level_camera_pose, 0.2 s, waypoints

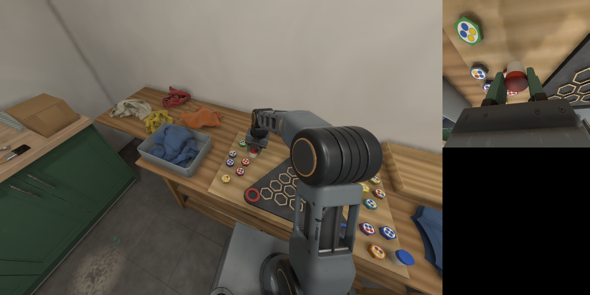R 158 544 452, 0 100 0, 93 0 -36, 39. Base. Camera 635, 0 76 65, 100 0 0
R540636363500600500593500464039 B500500500

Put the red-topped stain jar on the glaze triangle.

R537629341500600500593500464034
